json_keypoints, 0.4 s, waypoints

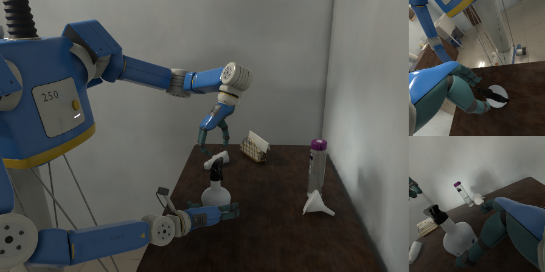R 511 98 83, -8 95 -29, 100 8 0, 96, tips 15 -22 117, 21 116 118, 4 117 119. L 500 197 229, 10 12 -99, 64 75 16, 56, tips 15 -11 124, 21 -82 125, 4 -82 125. Camera 744 -700 612, -28 89 -35, 96 28 -4
{"right": {"points": [520.9, -16.0, 117.8, 453.6, 93.6, 82.8, 569.2, 103.3, 83.1], "thumb": [15.3, -22.3, 117.1], "index": [21.1, 115.9, 117.6], "middle": [4.0, 116.9, 119.0]}, "left": {"points": [488.2, 181.8, 347.4, 524.5, 225.3, 235.0, 476.2, 168.4, 222.8], "thumb": [14.7, -11.5, 124.3], "index": [21.1, -82.2, 125.3], "middle": [4.2, -82.2, 124.8]}}

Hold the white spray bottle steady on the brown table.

{"right": {"points": [520.9, -16.6, 118.4, 453.6, 92.9, 83.3, 569.2, 102.6, 83.6], "thumb": [15.3, -22.5, 117.0], "index": [21.1, 116.0, 117.5], "middle": [4.0, 116.8, 118.6]}, "left": {"points": [487.1, 178.0, 343.1, 526.0, 221.5, 231.6, 476.2, 165.8, 218.3], "thumb": [14.7, -11.4, 123.9], "index": [21.1, -82.4, 125.3], "middle": [4.2, -82.4, 124.9]}}
